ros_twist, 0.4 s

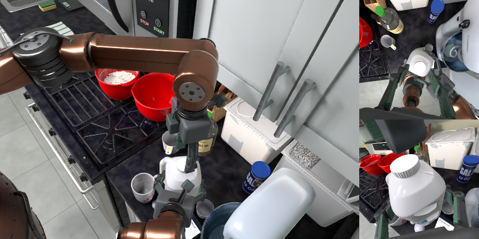R 571 -177 187, 65 49 -58, 60 -80 -1, 107. L 568 -177 339, 0 0 -100, -39 -92 0, 64. Camera 293 -419 930, 45 45 -77, 76 -65 6

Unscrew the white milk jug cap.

right_twist: {linear: {x: -0.001, y: 0.001, z: -0.001}, angular: {x: 0.00, y: 0.00, z: 0.00}}
right_gripper: {position: 0.098}
left_twist: {linear: {x: 0.000, y: 0.000, z: 0.000}, angular: {x: 0.00, y: 0.00, z: 0.00}}
left_gripper: {position: 0.064}
